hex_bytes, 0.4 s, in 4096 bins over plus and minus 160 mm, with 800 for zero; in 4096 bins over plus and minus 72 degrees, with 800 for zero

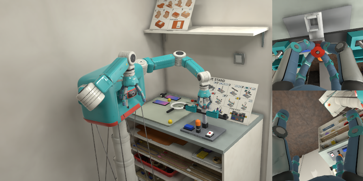R -78 508 1294, 0 100 0, 53 0 85, 126, tips 0 -73 123, 72 0 123, 0 72 123, -72 0 123. L 385 781 1700, 0 100 0, 98 0 -18, 20, tips 0 17 123, 16 0 123, 0 -17 123, -18 0 122. Base. Camera 961, -4 34 94, 99 11 0

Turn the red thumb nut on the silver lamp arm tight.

8008008008008008000008008008008008008008008008008008008008008008007F9806D4DF4E800800800800800800800800800800800800800800800
